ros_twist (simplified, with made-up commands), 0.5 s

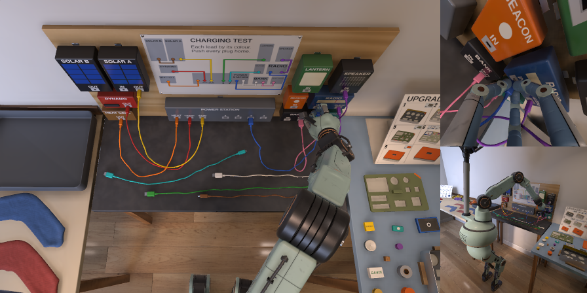R 689 -265 939, 82 0 -57, 29 -86 43, 7, tips 0 -13 147, 6 4 144, -11 10 147. Base. Camera 178 31 1877, 35 3 -94, 9 -100 1

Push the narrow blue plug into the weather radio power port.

twist: {linear: {x: 0.002, y: -0.001, z: -0.001}, angular: {x: 0.00, y: 0.00, z: 0.00}}
gripper: {position: 0.000}
thumb: {thumb_x: 0.000, thumb_y: 0.006, thumb_z: -0.004}
index: {index_x: -0.007, index_y: -0.004, index_z: -0.004}
middle: {middle_x: 0.006, middle_y: -0.003, middle_z: -0.003}
cmd_vel: {linear: {x: 0.000, y: 0.000}, angular: {z: 0.000}}
